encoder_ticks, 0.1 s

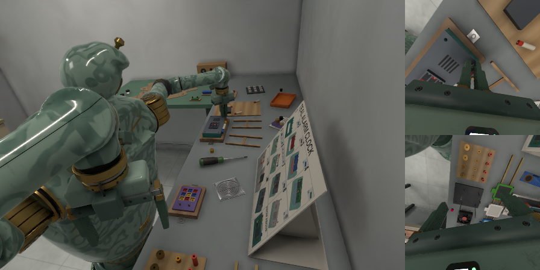R joints 147 49 -91 127 -90 121 -86, 347 -182 1081, -1 0 -100, 82 57 -1, 110. L joints 115 123 -96 96 122 -114 -35, 214 675 859, 0 1 -100, 73 69 0, 8. Torso joints 204. Base. Camera 598 -350 1404, -39 76 -51, 91 39 -12
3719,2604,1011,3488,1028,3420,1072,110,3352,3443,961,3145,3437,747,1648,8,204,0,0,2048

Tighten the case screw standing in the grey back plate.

3718,2604,1010,3488,1027,3419,1072,110,3413,3446,942,3144,3438,694,1382,0,204,0,0,2048
